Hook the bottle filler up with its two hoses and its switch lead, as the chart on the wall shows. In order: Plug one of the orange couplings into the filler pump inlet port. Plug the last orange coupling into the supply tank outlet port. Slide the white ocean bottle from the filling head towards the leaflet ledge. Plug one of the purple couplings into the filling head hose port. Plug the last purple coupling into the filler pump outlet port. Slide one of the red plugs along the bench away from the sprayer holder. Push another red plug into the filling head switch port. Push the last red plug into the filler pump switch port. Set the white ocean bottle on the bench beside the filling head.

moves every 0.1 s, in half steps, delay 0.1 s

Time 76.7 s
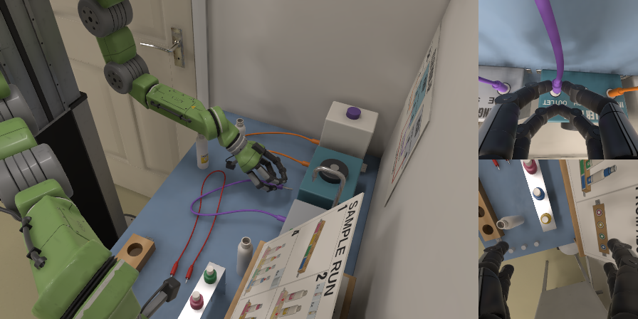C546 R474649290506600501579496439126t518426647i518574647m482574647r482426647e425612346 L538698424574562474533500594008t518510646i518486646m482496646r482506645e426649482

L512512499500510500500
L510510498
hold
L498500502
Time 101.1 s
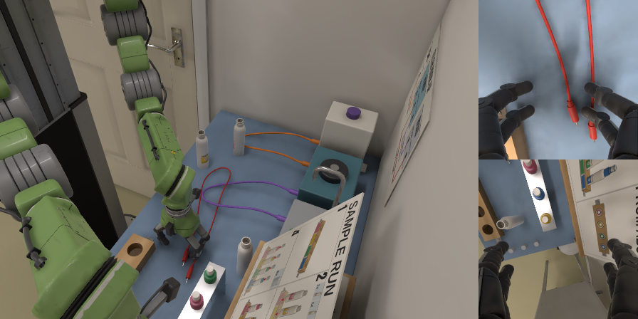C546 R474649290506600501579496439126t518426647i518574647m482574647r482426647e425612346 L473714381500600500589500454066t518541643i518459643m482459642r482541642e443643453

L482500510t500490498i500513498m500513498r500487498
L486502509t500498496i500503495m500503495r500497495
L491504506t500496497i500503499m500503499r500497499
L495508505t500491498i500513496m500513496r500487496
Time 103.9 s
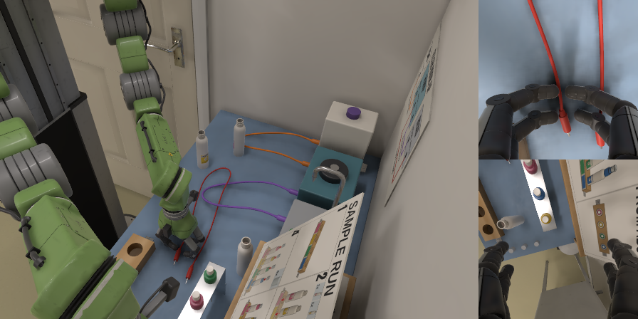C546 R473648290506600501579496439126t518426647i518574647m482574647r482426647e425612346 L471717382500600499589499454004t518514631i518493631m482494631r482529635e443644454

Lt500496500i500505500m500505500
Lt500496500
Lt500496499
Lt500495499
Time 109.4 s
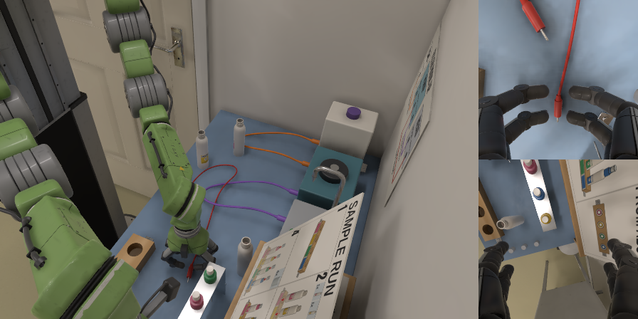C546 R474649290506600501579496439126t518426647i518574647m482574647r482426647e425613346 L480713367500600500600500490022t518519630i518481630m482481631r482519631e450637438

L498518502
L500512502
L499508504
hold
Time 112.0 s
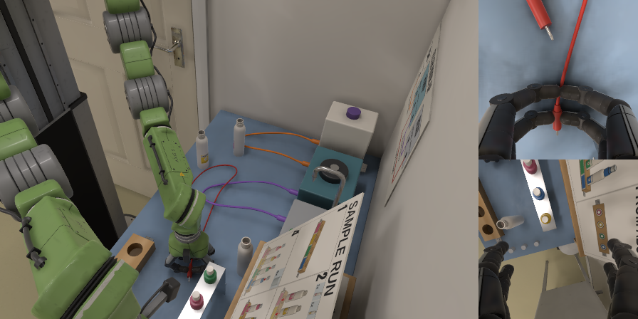C546 R474649290506600501579496439126t518426647i518574647m482574647r482426647e425613346 L480718368500600500600500497000t518508631i518495631m482489629r482510629e450637437

L510458528500488498500
L518452543502480498500
L524460554502472498500
L528468561503466497500
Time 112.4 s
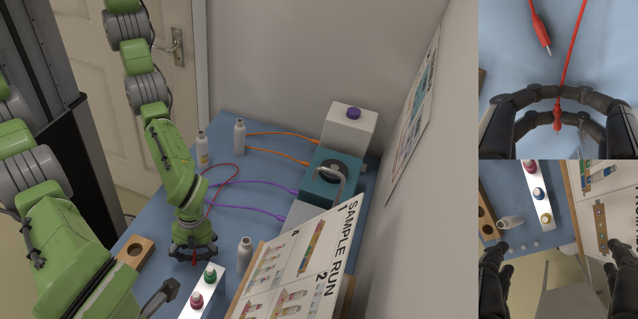C546 R474649290506600501579496439126t518426647i518574647m482574647r482426647e425613346 L482710374501600500600499508000t518508631i518495631m482489629r482510629e449638442

L531474565503462497500
L532480561506460499500
L531486557506460499500
L532488550505460497500
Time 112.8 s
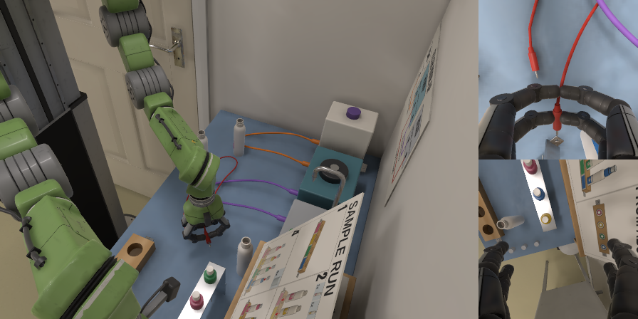C546 R474649290506600501579496439126t518426647i518574647m482574647r482426647e425613346 L489705386502600503594497534000t518508631i518495631m482489629r482510629e449640450

L530490545505460497500
L531494538506462499500
Re502498500 L534496533504462499500e516502498
L536498525504460499500
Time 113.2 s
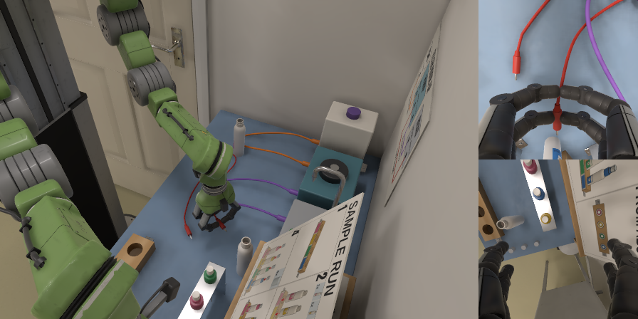C546 R474649290506600501579496439126t518426647i518574647m482574647r482426647e425613346 L496704394502600507581494559000t518508631i518495630m482489629r482510629e450639453

L538498516504460499500
L544500505506462499500
L546504496506462499500
L551502482504464499500
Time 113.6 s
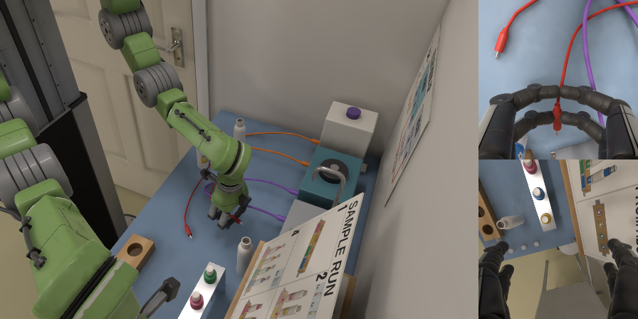C546 R474649290506600501579496439126t518426647i518574647m482574647r482426647e425612346 L504704396500599511561492579000t518508631i518495630m482489629r482510629e455638451

L556504473504468499500
L557504469502478500500
L551506470500488498500
L542504476500494498500
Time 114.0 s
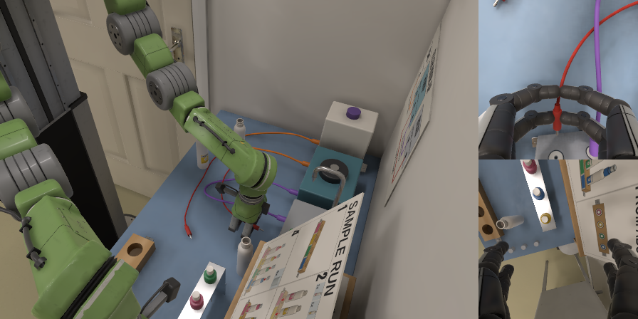C546 R474649290506600501579496439126t518426647i518574647m482574647r482426647e425612346 L516706391497599513544490589000t518508631i518495630m482489629r482510629e465631441

L531500483
L517498492
hold
hold
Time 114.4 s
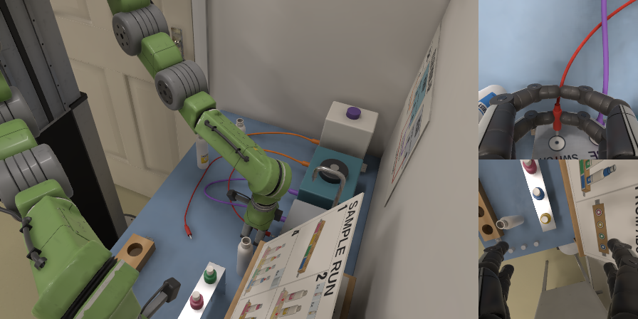C546 R474649290506600501579496439126t518426647i518574647m482574647r482426647e425612346 L522706387497599513542489590000t518508631i518495630m482489629r482510629e472626435

hold
hold
hold
L502500500498502498500
L506500499497502497500
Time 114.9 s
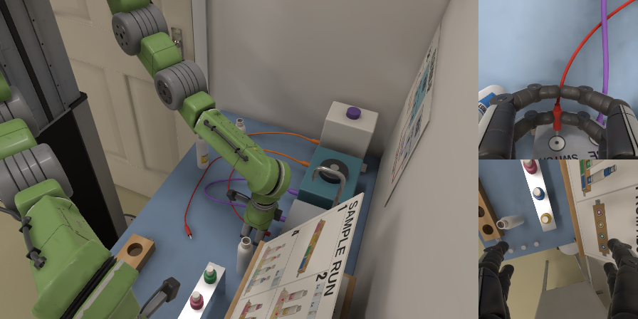C546 R474649290506600501579496439126t518426647i518574647m482574647r482426647e425612346 L521706387498599513542489590000t518508631i518495630m482489629r482510629e472627435

L508500500
L508498500497500497500
L508498498
L510498498
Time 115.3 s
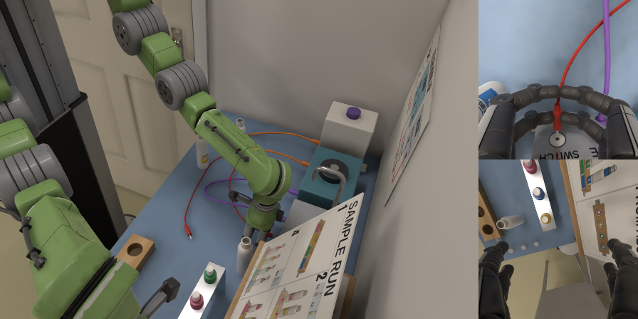C546 R474649290506600501579496439126t518426647i518574647m482574647r482426647e425612346 L523707386500599511543490590000t518508631i518495630m482489629r482510629e472627435

L510498498
L510498498
Lm500527479r500473479
hold
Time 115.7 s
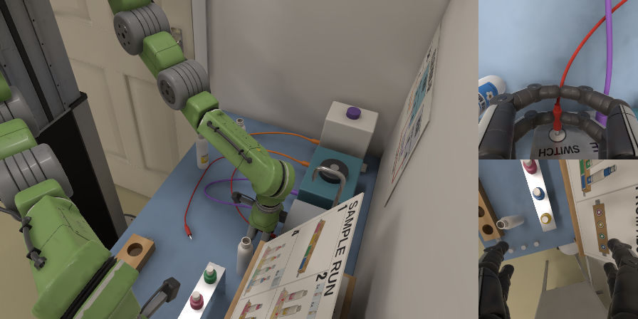C546 R474649290506600501579496439126t518426647i518574647m482574647r482426647e425612346 L525707385500599511543490590000t518508631i518495630m482489629r482510629e474625434

hold
L502498502
L506498499
L512496497
L514496497
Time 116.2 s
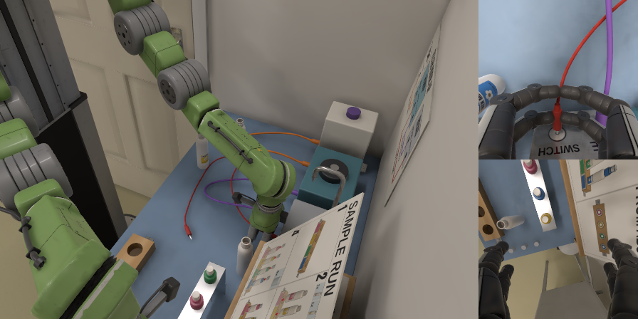C546 R473649290506600501579496439126t518426647i518574647m482574647r482426647e425612346 L526707385500599511543490590000t518508631i518495630m482489629r482510629e475625433

L514498497
L515496495i500529475
L517494494m500528479
L521494493
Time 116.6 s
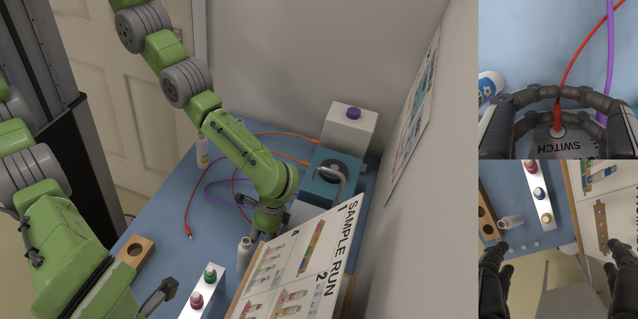C546 R473648290506600501579496439126t518426647i518574647m482574647r482426647e425612346 L527707385500599511543490590000t518508631i518495630m482489629r482510629e477623432

L521494493
hold
hold
hold
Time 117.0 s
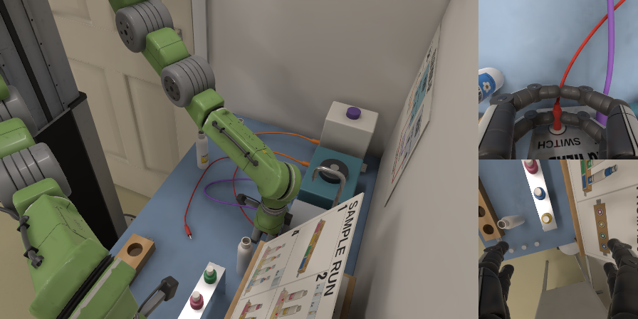C546 R473648290506600501579496439126t518426647i518574647m482574647r482426647e425612346 L528707384500599511543490590000t518508631i518495630m482489629r482510629e478621430

hold
L510494498e505486497
L504494501
L498494502
L493496506
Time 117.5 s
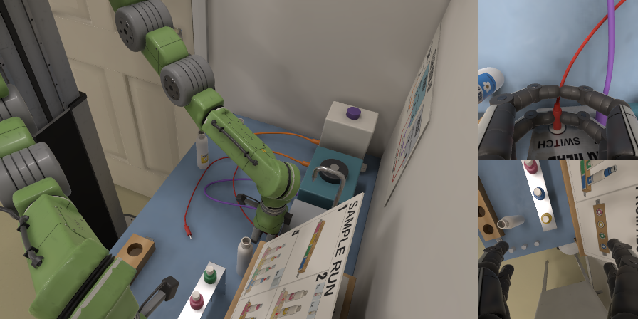C546 R473648290506600501579496439126t518426647i518574647m482574647r482426647e425612346 L528707384500599511543490590000t518508631i518495630m482489630r482509629e478621431

hold
hold
hold
hold
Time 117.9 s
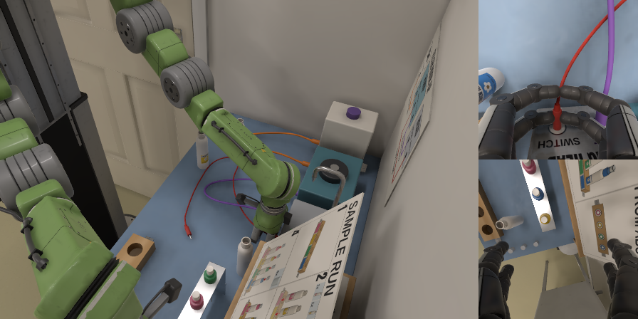C546 R474649290506600501579496439126t518426647i518574647m482574647r482426647e425612346 L528707384500599511543490590000t518508631i518495630m482489630r482510629e476622432

hold
L497498503
hold
hold
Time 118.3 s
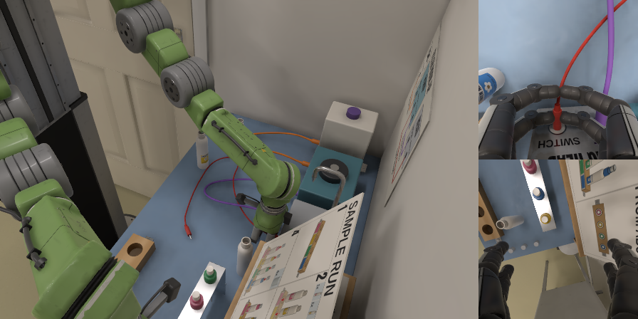C546 R474649290506600501579496439126t518426647i518574647m482574647r482426647e425612346 L528707384500599511543490590000t518508631i518495630m482489630r482510630e476622432

L497498505
hold
Lt500484487i500523481m500523484r500478484
Lt500496494i500506493m500509494r500492494
Lt500507499i500490499m500496500r500505500
Lt501510500i500486500m500493501r500509501
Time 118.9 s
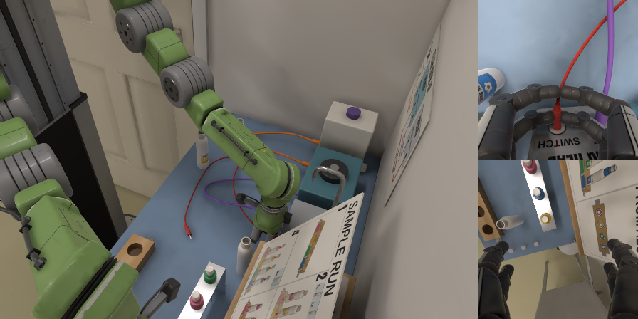C546 R474649290506600501579496439126t518426647i518574647m482574647r482426647e425612346 L528707384500599511543490590000t518509630i518495629m482489630r482510630e476622432

Lt501511501i500485502m500492501r500509501
Lt500506501i500492502
Lt500501500m500498500r500502500
L498496502
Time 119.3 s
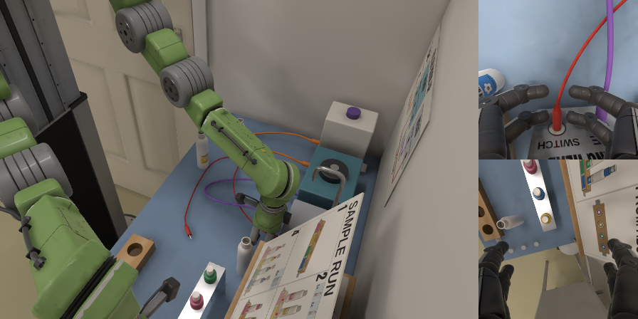C546 R474649290506600501579496439126t518426647i518574647m482574647r482426647e425612346 L528707385500599511543490590022t518519631i518481631m482481631r482519630e476622432

L492482512498504500500
L483466526498508500500
L476464550496516501500t500501500
L473472574495524503500
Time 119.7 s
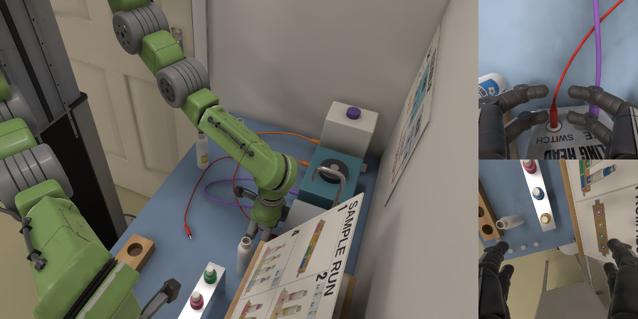C546 R474649290506600501579496439126t518426647i518574647m482574647r482426647e425612346 L526702387501600510546491588022t519518630i518481631m482481630r482519630e473625435

L468486595493530504500
L466496604493534504500
L460508605493534506500
L453514601495532505500
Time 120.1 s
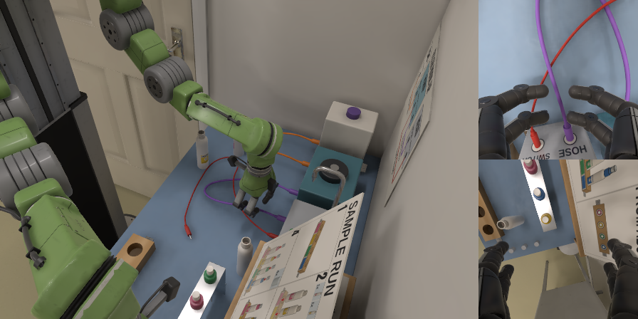C546 R474648290506600501579496439126t518426647i518574647m482574647r482426647e425612346 L519700406500600504565497576022t519519630i518481631m482481630r482519630e462634452

L433516578497524503500
L412516546498514502500
L401514506500510500500
L399510471502508500500
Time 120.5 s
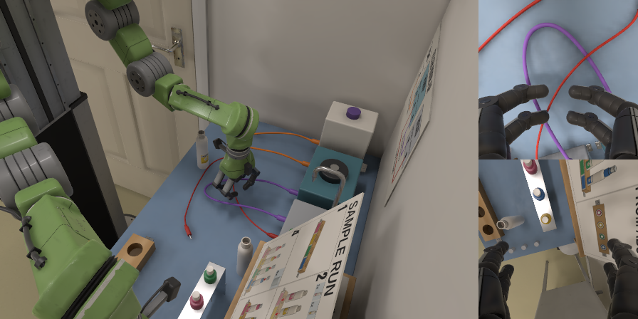C546 R474648290506600501579496439126t518426647i518574647m482574647r482426647e425612346 L505703419499600501575500566022t519519630i518481631m482481630r482519630e447640467

L404504447502514500500
L409502438500520500500
L417504439498526500500
L424510443496528501500
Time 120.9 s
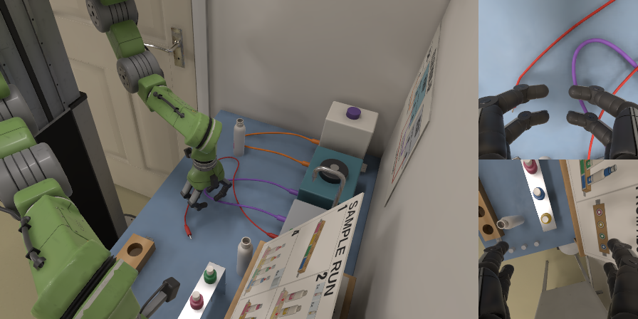C546 R474649290506600501579496439126t518426647i518574647m482574647r482426647e425612346 L485704409501600502582498557022t519519630i518481631m482481630r482519630e439641470

L436518453497526503500
L451524464497522503500
L469530478498514502500
L483530487498508500500
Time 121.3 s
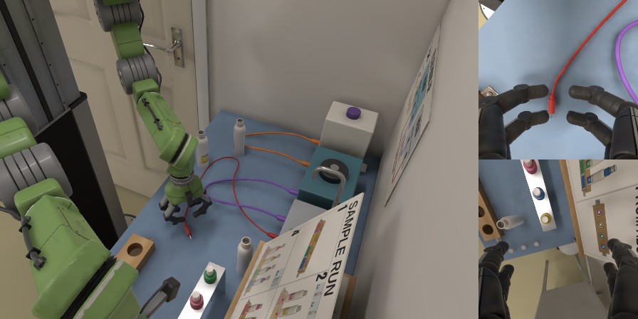C546 R474649290506600501579496439126t518426647i518574647m482574647r482426647e425612346 L473708399500600501591499542022t519519630i518481631m482481630r482519630e438642468

L493520495
L498508500
hold
hold
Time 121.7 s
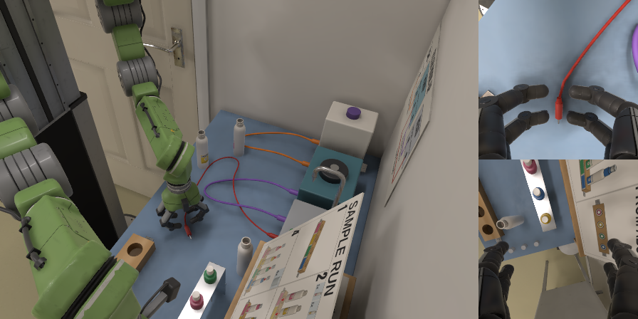C546 R474649290506600501579496439126t518426647i518574647m482574647r482426647e425612346 L472712398500600500592500540022t519519630i518481631m482481630r482519630e438643467

L502504500
L505510497498498502500
L505520497
L502526500
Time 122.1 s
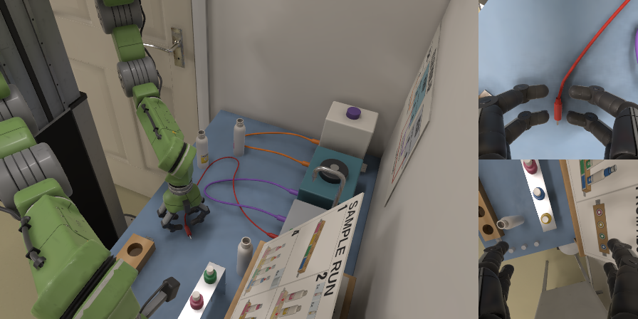C546 R474649290506600501579496439126t518426647i518574647m482574647r482426647e425612346 L473714397499600500591501541022t519519630i518481631m482481630r482519630e439643467

L500522502
L498512502
hold
hold
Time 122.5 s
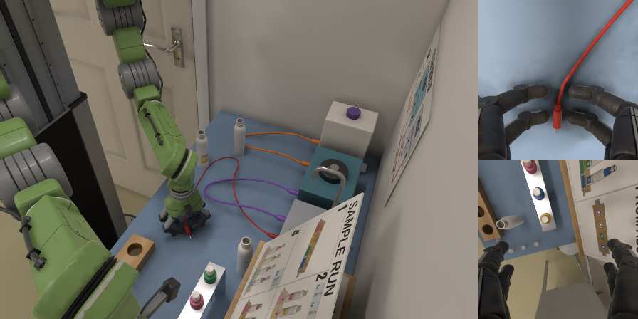C546 R474649290506600501579496439126t518426647i518574647m482574647r482426647e425612346 L473718397499600500591501541022t519519630i518481631m482481630r482519630e439643466

hold
Lt500495500i500505499m500505500r500495500
hold
Lt500495500i500505500m500505500
Lt500497500i500505500m500505500r500495500
